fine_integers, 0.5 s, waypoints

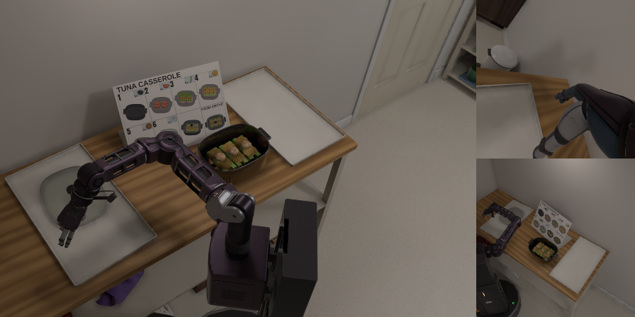R 552 -85 136, 27 -7 -96, 22 97 0, 81, tips 12 -10 103, 20 88 105, 5 90 105, -8 33 56, -18 33 50. Base. Camera 50 676 1398, 2 -67 -74, -99 -10 6
55219,-8481,13591,3215,28383,-537,8060,1223,-998,10338,1997,8776,10479,532,8965,10532,-832,3340,5569,-1772,3254,5001,0,0,0

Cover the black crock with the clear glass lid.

59576,-18488,13478,9925,28181,-814,5892,1231,460,10465,1996,7575,10546,527,7521,10533,-837,3383,5488,-1751,3245,5005,-3,0,-1
